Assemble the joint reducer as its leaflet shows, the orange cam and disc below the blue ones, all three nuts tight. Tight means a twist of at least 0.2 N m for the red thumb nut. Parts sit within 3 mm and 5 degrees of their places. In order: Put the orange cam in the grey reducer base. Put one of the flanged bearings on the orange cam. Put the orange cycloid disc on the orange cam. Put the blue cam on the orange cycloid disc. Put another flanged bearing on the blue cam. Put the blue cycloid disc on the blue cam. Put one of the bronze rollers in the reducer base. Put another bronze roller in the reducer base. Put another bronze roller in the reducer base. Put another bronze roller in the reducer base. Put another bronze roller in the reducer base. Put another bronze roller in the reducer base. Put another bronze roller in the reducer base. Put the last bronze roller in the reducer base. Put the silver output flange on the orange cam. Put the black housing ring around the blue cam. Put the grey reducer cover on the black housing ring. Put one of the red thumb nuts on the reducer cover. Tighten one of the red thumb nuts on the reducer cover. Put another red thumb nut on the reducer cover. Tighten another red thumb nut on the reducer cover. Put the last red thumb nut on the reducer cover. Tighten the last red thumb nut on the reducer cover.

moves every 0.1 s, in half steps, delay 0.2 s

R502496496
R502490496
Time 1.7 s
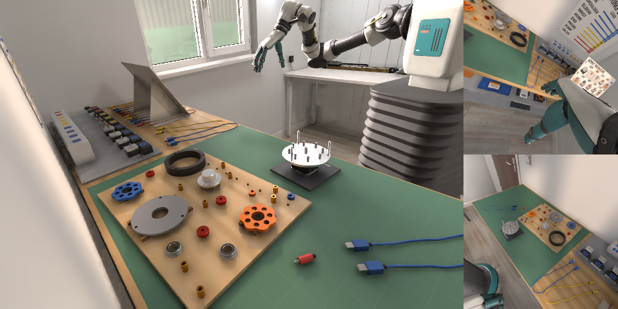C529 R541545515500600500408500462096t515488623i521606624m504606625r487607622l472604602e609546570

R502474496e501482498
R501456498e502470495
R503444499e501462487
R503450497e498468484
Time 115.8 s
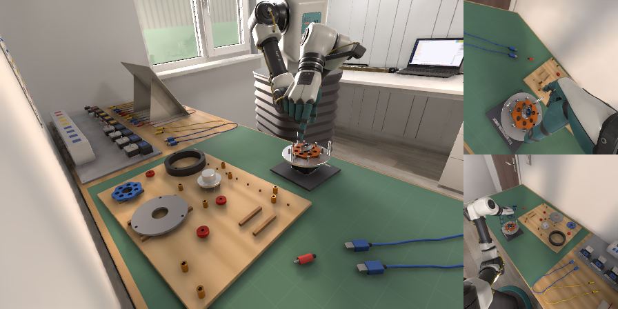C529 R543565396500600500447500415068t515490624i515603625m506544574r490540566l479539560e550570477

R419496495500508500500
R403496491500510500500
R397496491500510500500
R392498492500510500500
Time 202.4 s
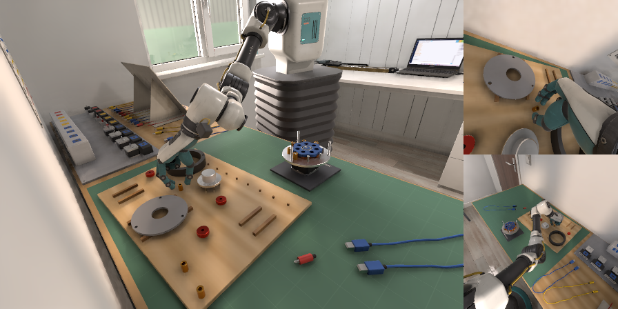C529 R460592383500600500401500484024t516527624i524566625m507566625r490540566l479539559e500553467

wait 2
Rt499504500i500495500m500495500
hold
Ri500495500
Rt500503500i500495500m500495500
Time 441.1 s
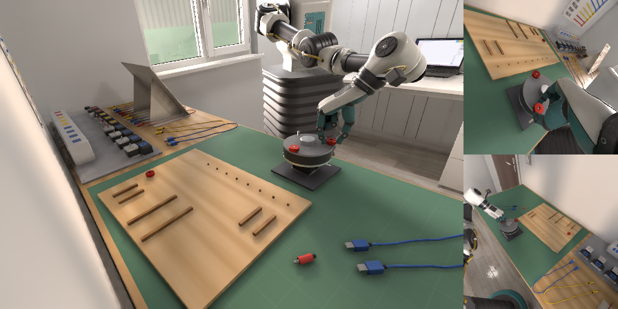C529 R560573392500600499404500526011t514528624i515564626m507545563r490543556l478542550e572528464

R504496503502444500500t500495500i500505500
R503496505500426500500
R503496507500414500500t501498500i500504500m500499502r500499502l500499501
R501496504500404500500t501501500i500501500m500499506r500498504l500499503
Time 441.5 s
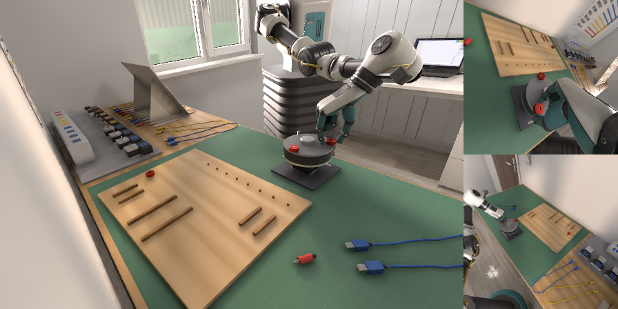C529 R561573391500600500400500491018t513524624i515569626m507545563r490543556l478542550e572542471

R502496502500398500500m499499508r500497505l501498506
R502496502500392500500m499499507r500499506l500499504
R500496502498392500500m500500502
R500496502498392500500m500500502r500500503l500500502
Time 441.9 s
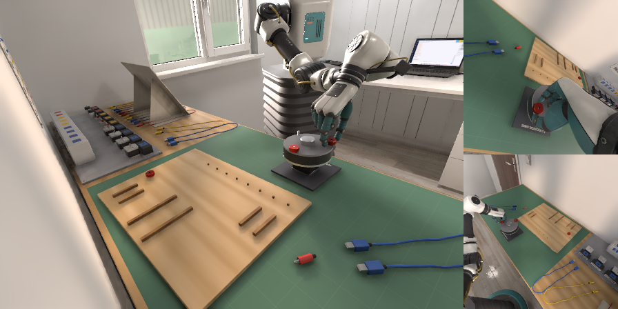C529 R561573392501600501430501428017t514525624i515570626m506543570r490540561l478540555e570556482

R502496502498392500500m500500502r500500502
R502496502500392500500r500500502
R502496502500390500500m500500502r500500502l500500502
R502496502500390500500m500501502
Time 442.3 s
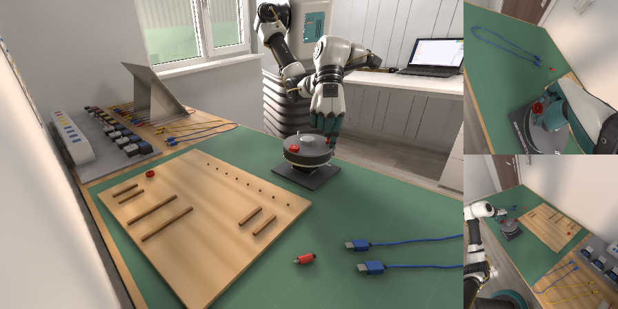C529 R560573392500600500489500401017t514525624i515570626m506543572r490541564l478540557e560563485

R504496503500392498500
R502496502500390498500l501500501
R502496502500390498500
R502494502502392498500l501499501
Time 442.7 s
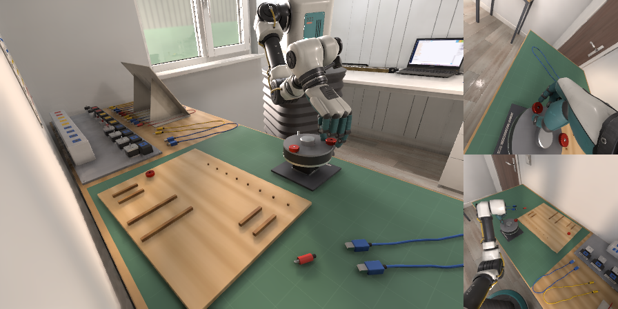C529 R561573392499600500562500421017t514525624i515570626m506543574r490541566l478540559e544560478

R501494504502394498500
R501494504502406498500
R501494504500426498500
R502494502500440498500
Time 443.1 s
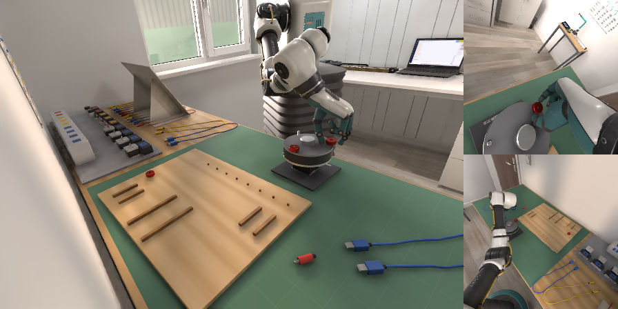C529 R561573392499600500599501485017t514525624i515570626m506544574r490541566l479539560e540545466

R502496502500446500500
R501496504500458500500
R501494504500478500500
hold
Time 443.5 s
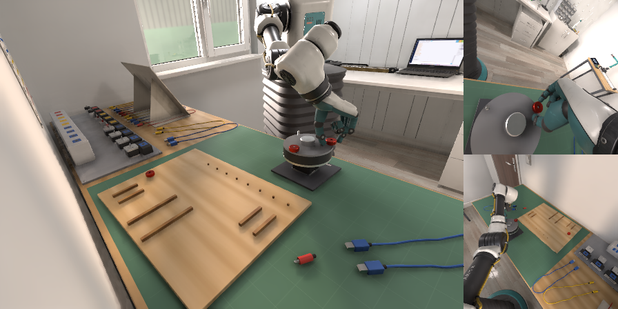C529 R561573392500600500595500530017t514525624i515570626m506544574r490541566l479539560e544529459

hold
hold
hold
hold
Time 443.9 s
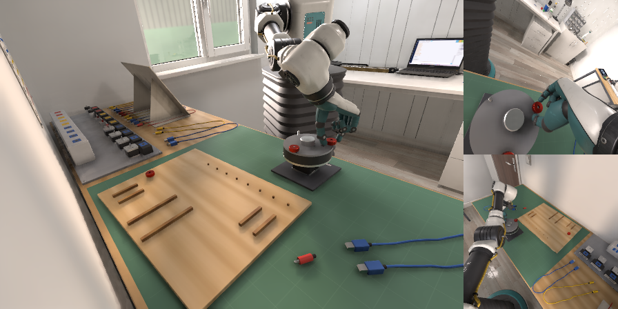C529 R560573392500600500594500533017t514525624i515570626m506544574r490541566l479539560e544528458

R503498505500502502500t501504501i500493500
R503498505500508500500
R501498504500518500500t500504500i500493499
R499496504500532500500t500506500i500498500
R499496504500550500500t501504499i501493499
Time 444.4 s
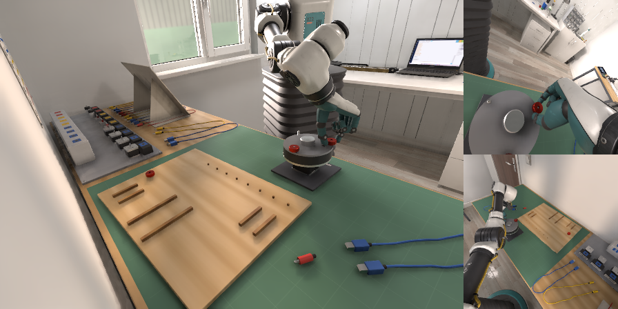C529 R561573392500600500597500524012t514528625i515565626m506544574r490541566l479539560e544531460

R500496502500566500500t502508498i502488497m500500498r500500498l500500498
R502498502500578500500t502512496i502483494m500500497r500500497
R502498502500594502500m500500497l501500497
R501496504500606502500i502485495m500500497r500500497
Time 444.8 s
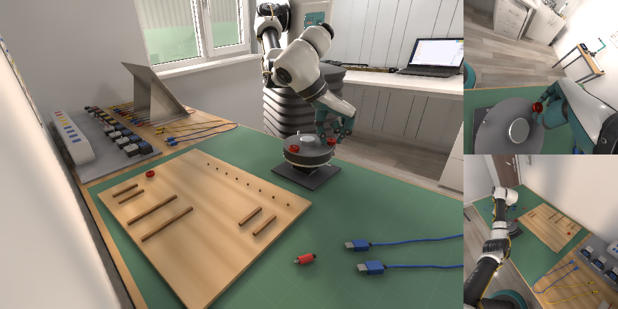C529 R561573392500600501597500476010t515529624i515564626m506544572r490540564l479539558e540547468

R501496504500612500500m500500497r500500497l501501497
R502496502498612500500m500500497
R502496502500614502500m500500497r500500497l500500498
R502496502500612502500m500500497l500500498
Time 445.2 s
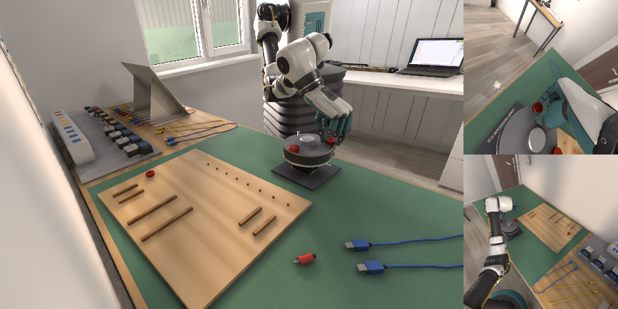C529 R560573392500600500560500420010t515529624i515564625m506544569r490540561l479540555e545561480

R504496503500612502500m500500497r500501497l500500498
R504496503500614502500
R504496503502614502500i502486496m500500497r500501498l500501498
R504496503502614502500
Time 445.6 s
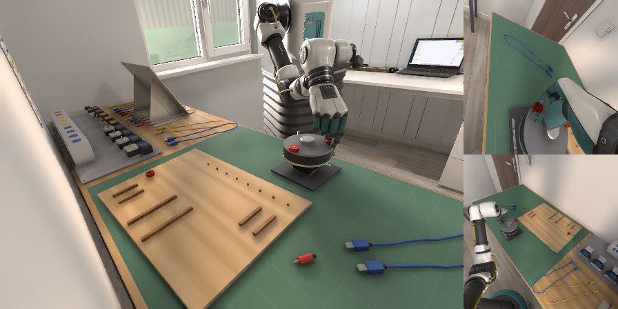C529 R560573392501600500484500401010t515529624i515564625m507544566r490541558l479540553e562563486

R504496501502612502500t502513496m500501498r499501498
R504496501502612502500
R504496501502612502500r499501499l500501499
R504494501502604502500
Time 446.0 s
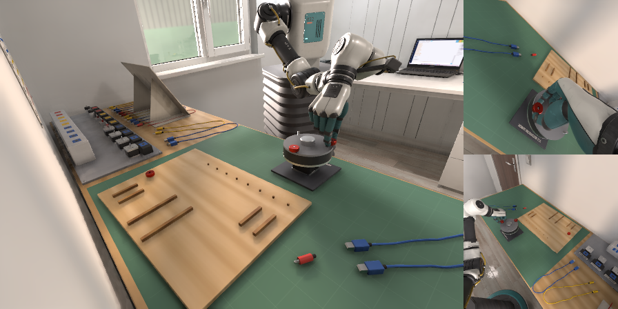C529 R560573392501600500413501451011t514528624i515563625m507545563r490542556l479541551e571554480

R504494501502588502500
R502494502502572500500
R502494502500562500500
R502494502500552500500
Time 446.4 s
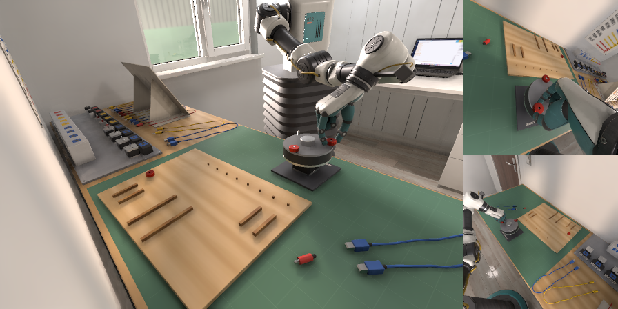C529 R560573392500600500400500508011t513529624i515563625m507545563r490542556l478542551e572538469

R502494502500532498500
Rt505513497r500501500
hold
R502494502502500500500
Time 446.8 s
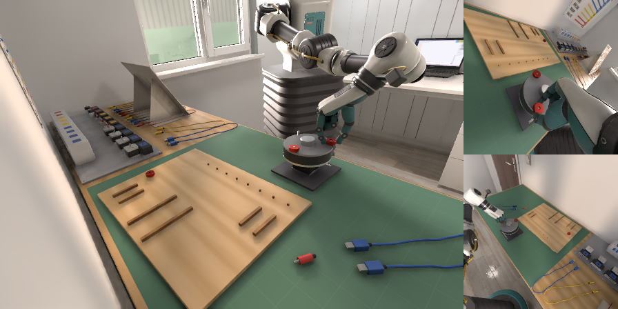C529 R560573392500600499404500527011t513529624i515563626m507545563r490543556l478542551e572528464

hold
hold
R502496502500500500500
hold
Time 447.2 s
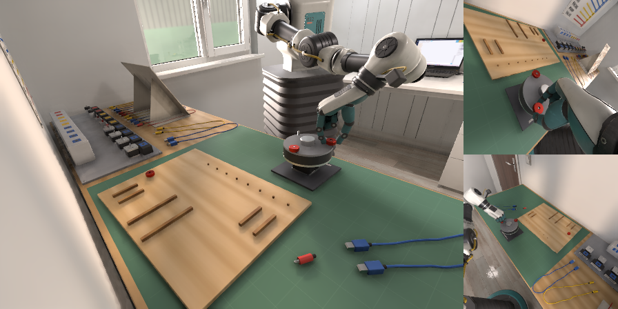C529 R560573392499600500404499528011t514529624i515563626m507545563r490543556l478542551e572527464

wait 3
R502496502500494498500t503507498i501493498
R502494500500484498500t501500500i500499500
R502494500502464498500t500498500i500502500
R502496502502444500500t500496500i500504500
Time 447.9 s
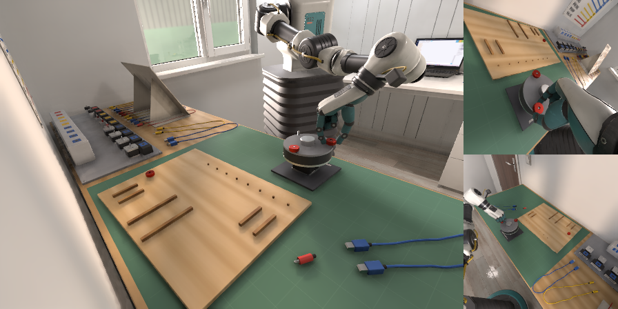C529 R560573392500600499403500524012t514528624i515564626m507545563r490543556l478542551e572530465

R503498505500426500500t500496500i500504500
R503496505500414500500i500503500
R503496505500404500500t501499500i500502500m500499504r500499502l500499501
R501496504500398500500m500498507r500500504l501498505
